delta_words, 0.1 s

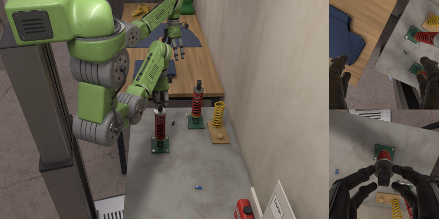R -15 764 997, 0 100 0, -24 0 97, 28, tips 19 -22 147, 18 22 147, -18 22 147, -18 -22 147. L 46 679 1330, 0 100 0, 47 0 -88, 126, tips 18 74 147, 18 -74 147, -18 -74 147, -18 74 147. Base. Camera 1038, 1 63 78, 100 -1 0

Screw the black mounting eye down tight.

R down 1 ccw 26t500500500i500500500m500500500r500500500 L right 0 B500500500
